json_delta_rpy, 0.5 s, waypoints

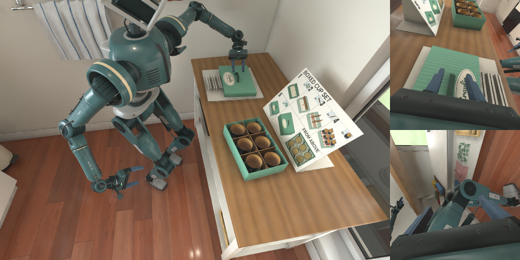R 105 -315 608, 40 77 -50, -17 -47 -86, 110. L 356 471 886, 39 -68 -62, -86 -50 0, 50. Base. Camera 604 -595 1616, -29 55 -78, 89 46 0

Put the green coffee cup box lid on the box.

{"right": {"position": {"x": -0.1, "y": 0.1, "z": 0.1}}, "left": {"position": {"x": 1.3, "y": 1.5, "z": -42.6}, "grip": 0.27}}
